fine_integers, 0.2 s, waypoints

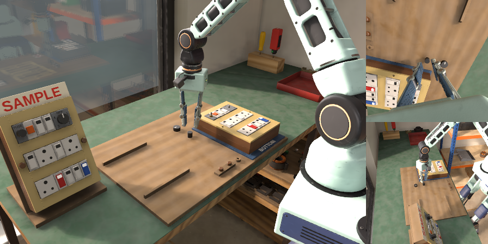R 512 -152 79, 0 0 -100, 94 33 0, 29. Base. Camera -5 668 611, 48 -73 -49, -83 -56 2
51231,-15205,7851,-18197,-25576,21,2900,0,0,0

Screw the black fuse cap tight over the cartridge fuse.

51233,-15216,4969,-18311,-25498,4,2899,24,35,0
